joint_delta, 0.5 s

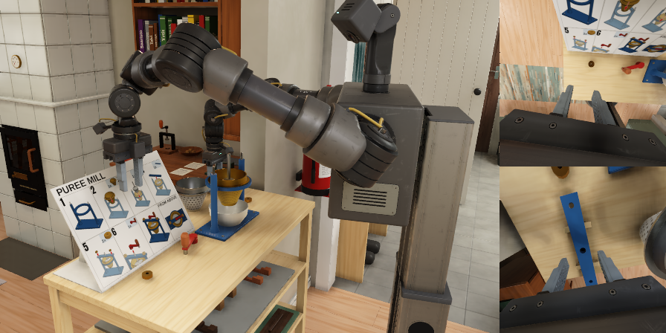R joints 91 34 -124 45 -66 24 -60, 629 -487 75, 0 0 -100, 25 97 0, 55. L joints 121 11 -128 74 -69 37 126, 618 188 296, 0 0 -100, -40 -92 0, 36. Torso joints 810. Base. Camera 87 1092 680, 23 -92 -32, -97 -25 1

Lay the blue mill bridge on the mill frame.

R452482497458536507499490 L500500500501500500501500 B500500500
